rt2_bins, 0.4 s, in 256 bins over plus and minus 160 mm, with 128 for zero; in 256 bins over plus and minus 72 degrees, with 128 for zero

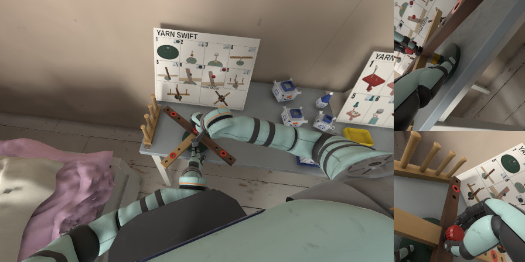R 416 -148 93, 0 1 -100, 99 13 0, 22, tips 13 23 104, 18 57 105, 3 58 105. L 302 -91 0, 9 11 -99, -90 44 -4, 25, tips 47 -87 63, 23 -121 81, 4 -129 85. Base. Camera 110 -16 670, 45 -20 -87, -33 -94 4

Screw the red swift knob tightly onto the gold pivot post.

0 128 128 128 128 128 121 173 127 113 132 129 139 130 128 134 129 128 128 128 128 128 128 224 128 128 128 128 128 128 128 128 128 128 128 128
